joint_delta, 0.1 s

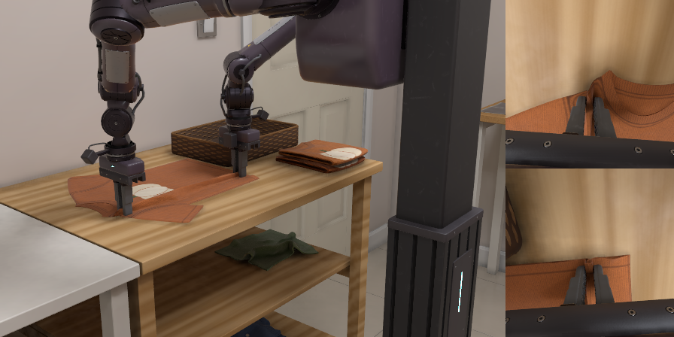R joints 84 20 -127 68 -52 8 54, 536 -171 834, 0 0 -100, -100 3 0, 11. L joints 81 26 -121 66 -54 6 43, 545 211 834, 0 -1 -100, 100 -3 0, 11. Torso joints 834. Base. Camera -588 1053 1341, 63 -72 -29, -75 -66 -1

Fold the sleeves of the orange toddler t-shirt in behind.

R497499499496501500499496 L497500499497502501498496 B500500500
